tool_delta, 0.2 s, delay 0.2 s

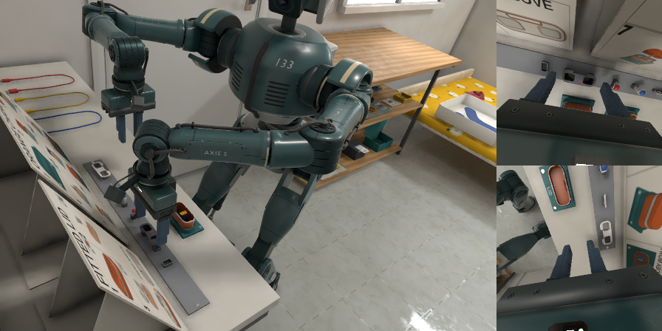R -198 537 797, 1 100 0, -77 1 -64, 28. L -99 596 567, 1 100 0, -63 1 77, 79. Base. Camera 1429, 10 58 81, 98 -17 0

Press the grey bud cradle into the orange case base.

R500500500 L500500511
